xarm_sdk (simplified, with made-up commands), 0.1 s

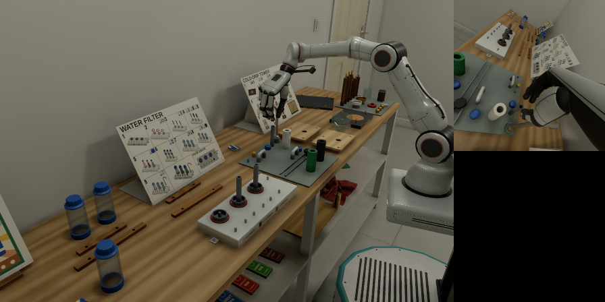R 697 -131 941, 0 1 -100, 49 87 1, 25, tips 21 43 177, 34 90 178, 9 90 178, -14 57 94, -30 55 85. Base. Camera 296 1364 1517, 35 -83 -44, -92 -39 0
arm.set_servo_cartesian([697.0, -131.4, 941.1, 179.6, 0.0, 150.6])
arm.set_gripper_position(159)
arm.move_thumb(21.1, 43.3, 177.1)
arm.move_index(33.6, 89.7, 178.4)
arm.move_middle(9.4, 90.4, 177.7)
arm.move_ring(-13.9, 57.1, 93.6)
arm.move_little(-30.1, 55.4, 84.6)
base.move(0.0, 0.0, 0.0)

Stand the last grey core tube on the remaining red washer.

arm.set_servo_cartesian([697.1, -131.6, 934.1, 180.0, 0.2, 151.2])
arm.set_gripper_position(158)
arm.move_thumb(21.3, 43.3, 177.1)
arm.move_ring(-14.0, 57.6, 93.5)
arm.move_little(-30.2, 55.7, 83.9)
